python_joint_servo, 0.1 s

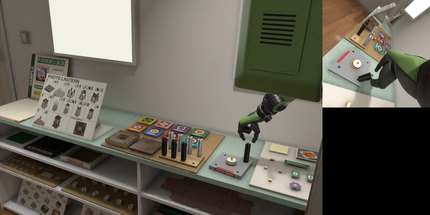R joints -50 62 99 -21 57, 247 -485 129, -6 -19 -98, 100 -4 -5, 15, tips 15 26 124, 15 68 126, 7 43 74, -10 40 66. Torso joints 864. Base. Camera -100 641 685, 54 -76 -35, -81 -58 1
arm.servo_j([-0.880, 1.089, 1.729, -0.362, 0.996])
arm.gripper.move(0.015)
arm.move_thumb(0.015, 0.026, 0.124)
arm.move_index(0.015, 0.068, 0.126)
arm.move_middle(0.007, 0.043, 0.074)
arm.move_ring(-0.010, 0.040, 0.066)
torso.move(0.864)
base.move(0.000, 0.000, 0.000)

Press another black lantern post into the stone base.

arm.servo_j([-0.875, 1.144, 1.772, -0.527, 1.198])
arm.move_thumb(0.015, 0.025, 0.124)
